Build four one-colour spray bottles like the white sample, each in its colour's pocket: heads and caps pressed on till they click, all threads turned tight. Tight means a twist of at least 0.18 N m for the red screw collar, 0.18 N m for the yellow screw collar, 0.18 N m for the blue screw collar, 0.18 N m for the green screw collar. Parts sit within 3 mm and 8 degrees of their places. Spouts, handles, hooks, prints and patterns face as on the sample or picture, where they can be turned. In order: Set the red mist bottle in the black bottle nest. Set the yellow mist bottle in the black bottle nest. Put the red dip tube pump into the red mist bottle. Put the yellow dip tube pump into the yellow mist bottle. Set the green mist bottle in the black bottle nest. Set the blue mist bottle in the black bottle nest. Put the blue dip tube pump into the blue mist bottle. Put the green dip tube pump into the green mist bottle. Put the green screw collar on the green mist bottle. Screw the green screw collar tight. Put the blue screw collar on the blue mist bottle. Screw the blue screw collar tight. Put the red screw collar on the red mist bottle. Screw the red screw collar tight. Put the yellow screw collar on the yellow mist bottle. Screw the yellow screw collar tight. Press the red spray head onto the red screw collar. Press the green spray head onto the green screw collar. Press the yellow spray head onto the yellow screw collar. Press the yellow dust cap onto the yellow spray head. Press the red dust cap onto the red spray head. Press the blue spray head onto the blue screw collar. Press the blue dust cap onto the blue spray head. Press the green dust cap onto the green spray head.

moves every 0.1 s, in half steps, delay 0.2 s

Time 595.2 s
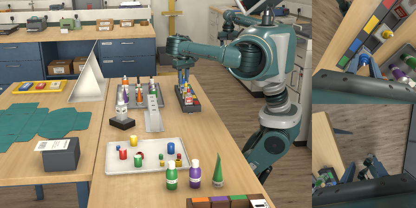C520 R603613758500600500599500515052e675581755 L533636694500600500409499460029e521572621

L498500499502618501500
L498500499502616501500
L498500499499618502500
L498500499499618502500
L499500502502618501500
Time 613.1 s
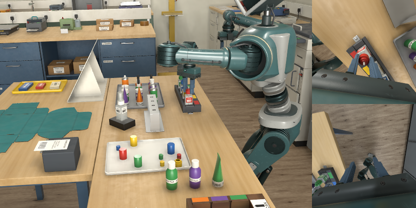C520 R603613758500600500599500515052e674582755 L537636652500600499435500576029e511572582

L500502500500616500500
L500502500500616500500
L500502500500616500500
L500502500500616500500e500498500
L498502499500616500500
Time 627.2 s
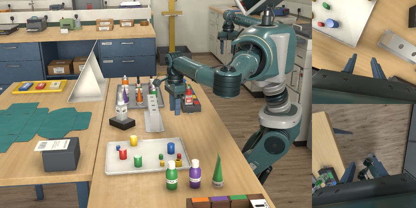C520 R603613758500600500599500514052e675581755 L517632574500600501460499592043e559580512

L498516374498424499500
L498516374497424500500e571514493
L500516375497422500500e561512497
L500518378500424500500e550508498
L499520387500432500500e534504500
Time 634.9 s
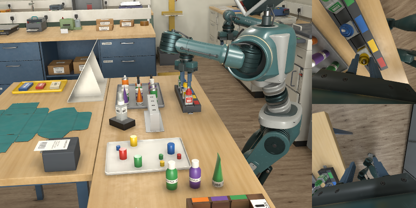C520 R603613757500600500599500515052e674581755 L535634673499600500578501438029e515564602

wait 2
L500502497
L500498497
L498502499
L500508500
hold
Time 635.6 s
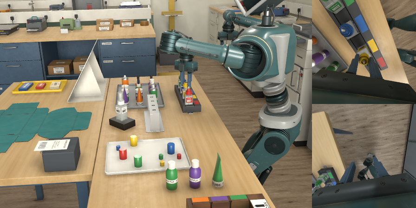C520 R603613758500600500599500514052e674581755 L535634672499600500578500438029e515564602

hold
hold
L498502499
L498498499
L498502499
L500508500
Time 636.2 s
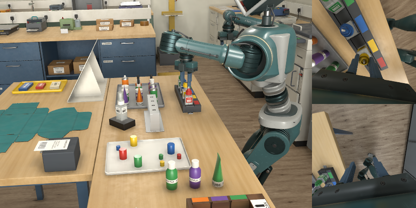C520 R603613757500600500599500515052e674581755 L534634672499600500578500438029e515564602

hold
hold
hold
L500502500
L500494500
L502486501
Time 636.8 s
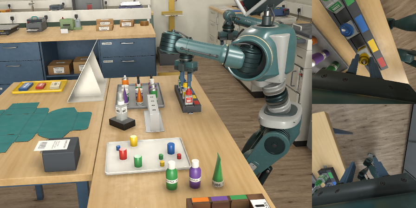C520 R603613757500600500599500515052e674581755 L534634672500600500578500438029e515564602

L502482501
L502488501
hold
hold
hold
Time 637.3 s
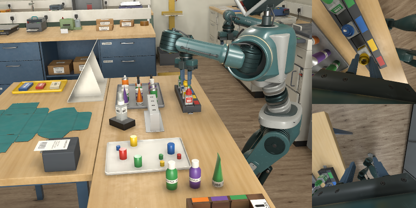C520 R603613758500600500599500514052e674581755 L535631673499600500578500438029e515563602

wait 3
L501508498
L501516498
L498520499
L499516502
L500510500
hold
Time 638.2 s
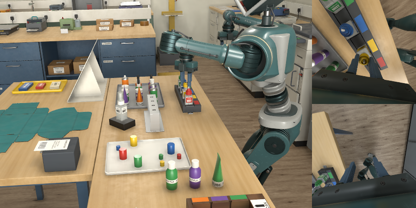C520 R603613758500600500599500515052e674581755 L534634673499600500578500438029e515564602

hold
L500508500
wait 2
L500502500
L499498502
L499502502
L500508500
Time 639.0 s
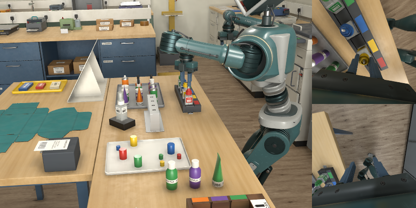C520 R603613757500600500599500514052e674581755 L535634673499600500578501438029e515564602

hold
L500508500
hold
hold
L501502498
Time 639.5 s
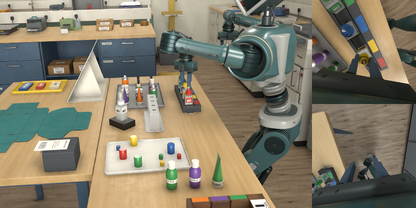C520 R603613757500600500599500515052e674581755 L534634673500600500578500438029e515564603

L503498500
L503502500
L503508500
L500508500
hold
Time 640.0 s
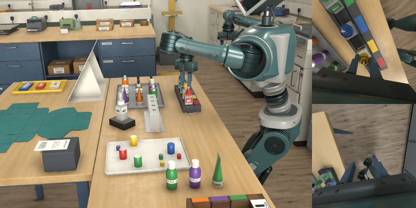C520 R603613758500600500599500514052e674581755 L535634673499600499578500438029e515564603

L500500500
hold
L500500500500504500500
L500500500500520500500
L500500500500540500500
L502500501501570498500
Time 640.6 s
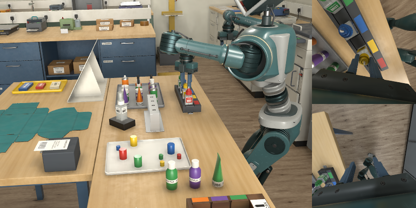C520 R603613758500600500599500515052e674581755 L535635673499600499577500436029e515565603

L502500501501596498500
L500500500501610498500
L500500500501614498500e498504496
L500500500500616500500
L502500501500616500500
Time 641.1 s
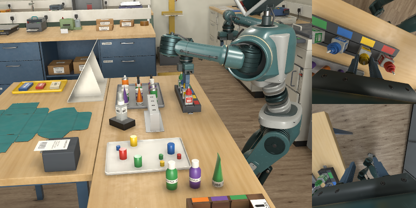C520 R603613758500600500599500515052e674581755 L535635673500600499512500401029e514567603

L502502501500616500500
L500502500501616498500
L500500500501616498500
L501500498501616498500
L501500498500614500500
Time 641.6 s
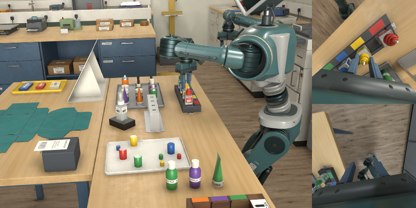C520 R603613758500600500599500515052e675581755 L535636673499600499420499440029e514569603

L500500500500614500500
L500502500500616500500e500500500
L500502500500616500500
L500500500500616500500
L500500500500614500500
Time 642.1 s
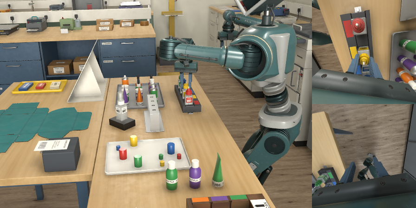C520 R603613758500600500599500514052e675581755 L535636673499600500408500539029e513571602

L500500500500614500500
L500500500500616500500
L500502500500616500500
L500502500500616500500
L500502500500616500500
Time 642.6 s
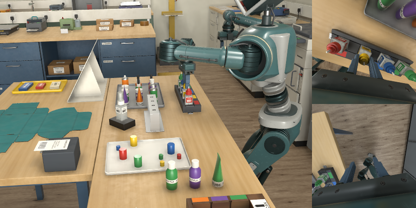C520 R603613758500600500599500514052e674581755 L535636673500600500487500599029e513572602

L500502500500614500500e500500500
L500502500500616500500
L500502500500616500500
L500502500500614500500
L500502500500606500500
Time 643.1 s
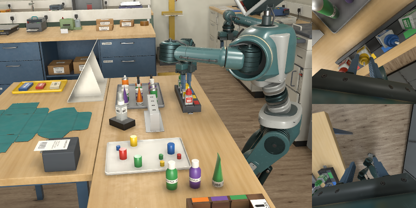C520 R603613758500600500599500515052e674581755 L535636673499600499579501561029e513573602

L499502502500586500500
L499502502500562500510
L500502500500532500500
L500500500
hold
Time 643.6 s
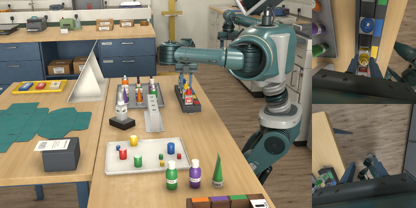C520 R603613758500600500599500515052e674581755 L535636673500600499599500489036e513575602

L500498500502496501500
L500500500500480500500
L500500500500458500500
L500500500500426500500e500492497
L500500500500402500500
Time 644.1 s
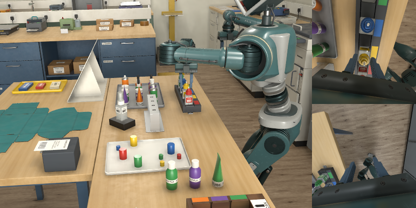C520 R603613758500600500599500515052e674581755 L535636673499600499600501497039e513575602

L500500500500388500500
L500500500500384500500
L500500500500384500500
L500500500500384500500
L500500500500384500500e500492497
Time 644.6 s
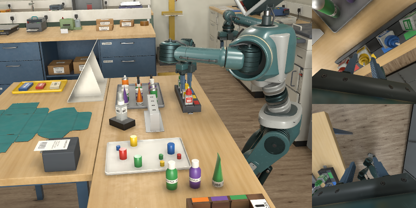C520 R603613758500600500599500515052e674581755 L535636673499600500563501578039e513574602

L500500500500382500500
L500500500500382500500
L500502500500382500500
L500500500500384500500
L500500500500384500500e502488501
